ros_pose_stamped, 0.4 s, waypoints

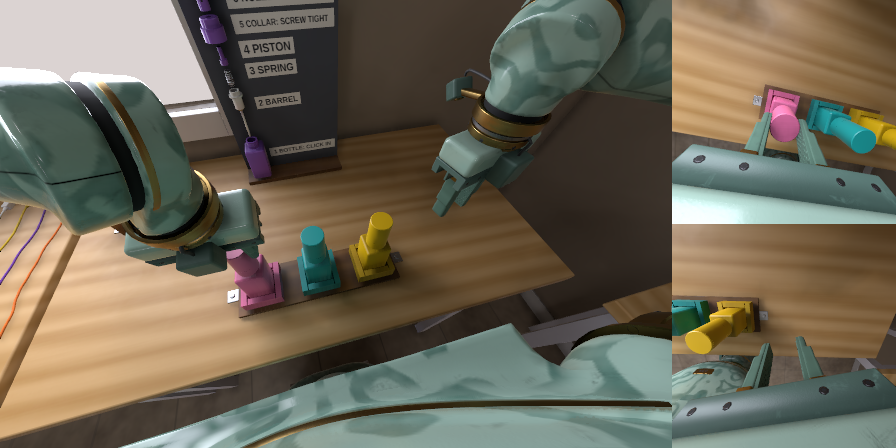R 336 -253 172, -1 0 -100, 25 -97 0, 33. L 338 81 159, 21 -1 -98, -1 -100 1, 34. Base. Camera 160 -18 444, 55 -14 -82, -25 -97 0
right_pose: {position: {x: 0.3360, y: -0.2534, z: 0.1724}, orientation: {x: -0.992, y: -0.123, z: 0.002, w: 0.001}}
right_gripper: {position: 0.0335}
left_pose: {position: {x: 0.3382, y: 0.0811, z: 0.1588}, orientation: {x: 0.994, y: -0.002, z: 0.105, w: 0.005}}
left_gripper: {position: 0.0343}
base: {forward: 0.0000, left: 0.0000, turn_left: 0.000}

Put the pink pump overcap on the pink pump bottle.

right_pose: {position: {x: 0.3358, y: -0.2534, z: 0.1723}, orientation: {x: -0.992, y: -0.123, z: 0.003, w: 0.001}}
left_pose: {position: {x: 0.3382, y: 0.0812, z: 0.1561}, orientation: {x: 0.995, y: -0.003, z: 0.100, w: 0.008}}
left_gripper: {position: 0.0000}
